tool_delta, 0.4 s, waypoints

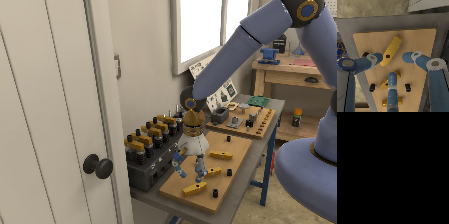R 61 504 662, 1 100 1, -45 -1 89, 40, tips 0 -28 146, 24 14 146, -24 14 147. Base. Camera 594, -1 40 92, 100 3 0

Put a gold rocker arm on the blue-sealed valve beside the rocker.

R500501549501500500503t500498500i501501500m498501500 B500500500
